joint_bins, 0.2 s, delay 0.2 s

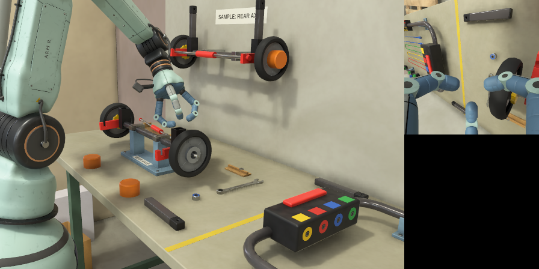R joints -19 -4 119 -42 74 -21, 334 -44 202, 1 -62 -79, 52 67 -52, 37, tips 0 -27 133, 23 13 133, -23 13 133. Torso joints 157. Base. Camera -194 -853 422, 57 78 -25, 81 -59 2

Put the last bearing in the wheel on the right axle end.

128 128 128 128 128 128 67 128 128 128 128 128 128 128 128 128 128 132 112 128
